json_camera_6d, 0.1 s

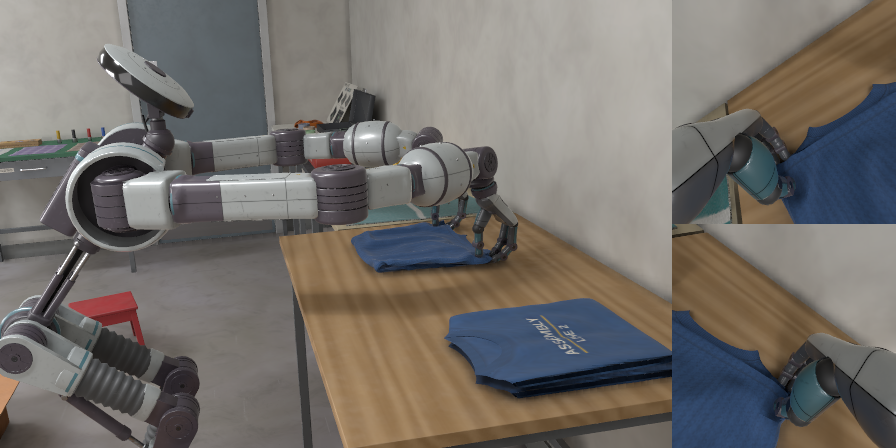R 397 75 1721, -25 94 22, 95 19 26, 20, tips 21 38 153, 30 78 155, 6 79 154. L 331 -4 2009, -26 94 21, -95 -20 -26, 28, tips 21 -34 153, 30 -82 154, 6 -83 154. Base. Camera 608, -5 -96 -28
{"right": {"position": [0.397, 0.075, 1.721], "rotation": [-0.204, -0.270, 0.941, 0.947, 0.191, 0.259], "gripper": 0.020, "thumb": [0.021, 0.038, 0.153], "index": [0.030, 0.078, 0.155], "middle": [0.006, 0.079, 0.154]}, "left": {"position": [0.331, -0.004, 2.009], "rotation": [0.204, 0.266, -0.942, -0.945, -0.198, -0.260], "gripper": 0.028, "thumb": [0.021, -0.034, 0.153], "index": [0.030, -0.082, 0.154], "middle": [0.006, -0.083, 0.154]}, "base": [0.000, 0.000, 0.000]}

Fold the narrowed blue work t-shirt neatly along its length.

{"right": {"position": [0.399, 0.076, 1.721], "rotation": [-0.204, -0.270, 0.941, 0.947, 0.191, 0.259], "gripper": 0.000, "thumb": [0.023, 0.059, 0.146], "index": [0.030, 0.064, 0.150], "middle": [0.006, 0.071, 0.152]}, "left": {"position": [0.332, -0.004, 2.009], "rotation": [0.204, 0.266, -0.942, -0.945, -0.198, -0.260], "gripper": 0.021, "thumb": [0.021, -0.038, 0.153], "index": [0.030, -0.078, 0.154], "middle": [0.006, -0.079, 0.154]}, "base": [0.000, 0.000, 0.000]}
